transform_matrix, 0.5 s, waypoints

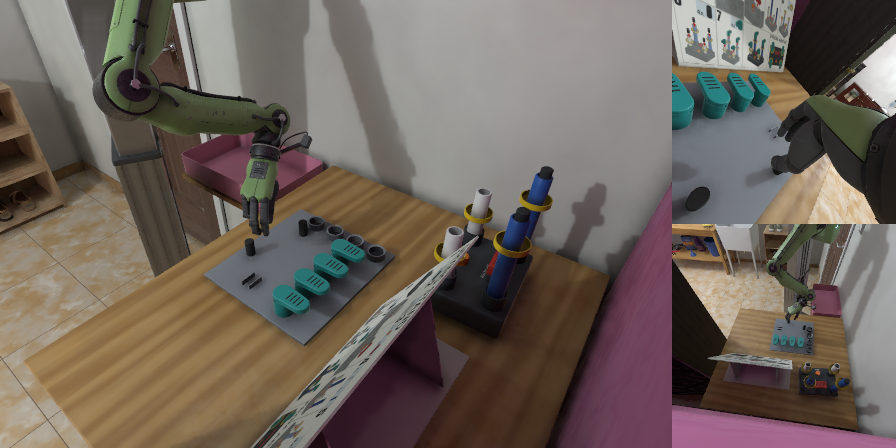R 118 -428 97, -8 -8 -99, -54 -83 11, 33, tips 15 23 124, 24 71 126, 7 71 126, -10 40 66. Base. Camera -30 -1159 662, 31 73 -61, 92 -39 0
matrix: 0.836 -0.543 -0.080 0.118 -0.549 -0.833 -0.075 -0.428 -0.026 0.107 -0.994 0.097; gripper: 0.033; thumb: 0.015 0.023 0.124; index: 0.024 0.071 0.126; middle: 0.007 0.071 0.126; ring: -0.010 0.040 0.066
base: 0.000 0.000 0.000

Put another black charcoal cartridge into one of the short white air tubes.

matrix: 0.757 -0.651 -0.053 0.080 -0.653 -0.754 -0.068 -0.410 0.004 0.086 -0.996 0.078; index: 0.024 0.071 0.125; ring: -0.010 0.040 0.065
